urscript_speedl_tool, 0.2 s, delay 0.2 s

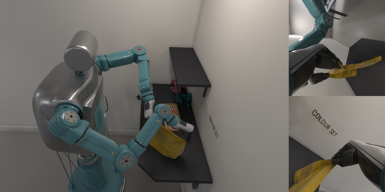R 244 748 590, 20 96 -19, 95 -24 -21, 0, tips 14 46 124, 22 51 126, 3 50 127. L 87 750 706, 55 82 -16, 28 0 96, 0, tips 9 -46 124, 22 -47 124, 3 -54 129. Base. Camera 961, 2 61 79, 100 -3 0

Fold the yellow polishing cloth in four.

speedl(in_tool([0.056, 0.001, 0.032, 0.00, 0.00, 0.00]), a=5) # right
rq_move(254) # right
set_thumb([0.000, 0.000, 0.000]) # right
set_index([0.000, 0.000, 0.000]) # right
set_middle([0.000, 0.000, 0.000]) # right
speedl(in_tool([0.018, 0.050, 0.039, 0.00, 0.00, 0.00]), a=5) # left
rq_move(255) # left
set_thumb([0.000, 0.000, 0.000]) # left
set_index([0.000, 0.000, 0.000]) # left
set_middle([0.000, 0.000, 0.000]) # left
set_base([0.000, 0.000, 0.00])
